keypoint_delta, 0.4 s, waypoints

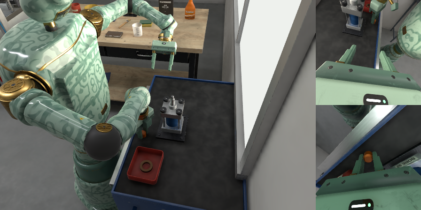R -103 778 607, -1 100 0, 63 0 78, 25. L -16 643 887, -18 64 -75, -97 -1 22, 70. Base. Camera 795, -4 71 70, 100 5 0

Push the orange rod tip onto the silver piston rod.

R501492500506499508493499492 L500500500 B500500500
